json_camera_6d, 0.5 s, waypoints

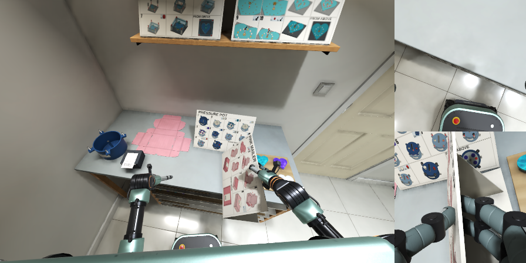R 299 184 682, -11 -15 98, 93 34 16, 0, tips 0 -11 143, 12 4 145, -12 2 144. L -226 278 756, -1 30 95, 98 -18 7, 126, tips 0 75 145, 12 -74 147, -12 -74 147. Base. Head -3 48. Camera 1676, 0 -67 -74
{"right": {"position": [0.299, 0.184, 0.682], "rotation": [0.357, -0.929, -0.101, 0.927, 0.339, 0.158], "gripper": 0.000, "thumb": [0.000, -0.011, 0.143], "index": [0.012, 0.004, 0.145], "middle": [-0.012, 0.002, 0.144]}, "left": {"position": [-0.226, 0.278, 0.756], "rotation": [-0.193, -0.936, 0.295, 0.981, -0.180, 0.071], "gripper": 0.126, "thumb": [0.000, 0.075, 0.145], "index": [0.012, -0.074, 0.147], "middle": [-0.012, -0.074, 0.147]}, "base": [0.000, 0.000, 0.000], "head": [-0.051, 0.839]}

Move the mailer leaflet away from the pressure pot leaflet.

{"right": {"position": [0.298, 0.184, 0.682], "rotation": [0.356, -0.929, -0.101, 0.928, 0.338, 0.158], "gripper": 0.068, "thumb": [0.000, -0.055, 0.151], "index": [0.012, 0.050, 0.153], "middle": [-0.012, 0.045, 0.153]}, "left": {"position": [-0.227, 0.278, 0.756], "rotation": [-0.194, -0.935, 0.296, 0.981, -0.181, 0.071], "gripper": 0.126, "thumb": [0.000, 0.075, 0.145], "index": [0.012, -0.074, 0.147], "middle": [-0.012, -0.074, 0.147]}, "base": [0.000, 0.000, 0.000], "head": [-0.050, 0.839]}
